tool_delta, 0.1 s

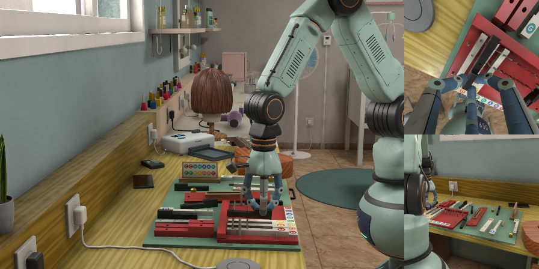R 148 437 1257, 0 100 0, 8 0 100, 18, tips 0 -17 147, 15 8 145, -14 9 147. Base. Camera 521, 0 20 98, 100 1 0

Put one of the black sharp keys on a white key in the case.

R500501501501499501485t500505498i499497500m501497499
